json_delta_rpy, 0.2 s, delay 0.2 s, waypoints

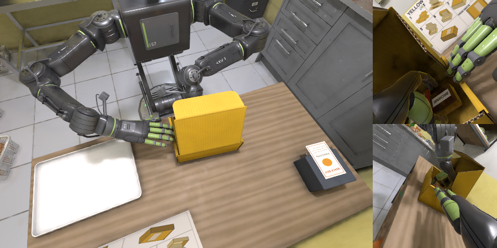R 512 -185 862, 8 23 -97, 30 92 24, 30, tips 56 104 75, 27 144 96, 5 153 102, -18 144 97, -40 124 85. L 564 -25 860, 16 -1 -99, -98 13 -16, 67, tips 15 -5 124, 24 -86 125, 7 -86 125, -10 -40 66, -21 -40 59. Base. Camera 791 -144 1447, -43 17 -89, 35 94 1

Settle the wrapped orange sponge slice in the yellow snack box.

{"right": {"position": {"x": -0.6, "y": -1.3, "z": -3.2}, "rotation": {"roll": -0.9, "pitch": 0.4, "yaw": -0.6}, "grip": 0.26, "thumb": {"thumb_x": -1.5, "thumb_y": 1.4, "thumb_z": -1.6}, "index": {"index_x": -0.3, "index_y": -1.7, "index_z": 2.1}, "middle": {"middle_x": -0.2, "middle_y": -6.7, "middle_z": 7.3}, "ring": {"ring_x": 0.0, "ring_y": -0.1, "ring_z": 0.1}, "little": {"little_x": -0.3, "little_y": 1.3, "little_z": -1.0}}, "left": {"position": {"x": -6.3, "y": 0.7, "z": 42.5}, "rotation": {"roll": -2.4, "pitch": -17.2, "yaw": 0.3}, "grip": 0.68, "thumb": {"thumb_x": -0.1, "thumb_y": -1.8, "thumb_z": 0.0}, "index": {"index_x": 0.0, "index_y": -0.7, "index_z": -0.1}, "middle": {"middle_x": 0.0, "middle_y": -0.8, "middle_z": 0.0}, "ring": {"ring_x": 0.0, "ring_y": 0.3, "ring_z": 0.3}, "little": {"little_x": -0.1, "little_y": 1.0, "little_z": 0.7}}, "base": {"forward": -0.1, "left": 0.1, "turn_left": 0.0}}
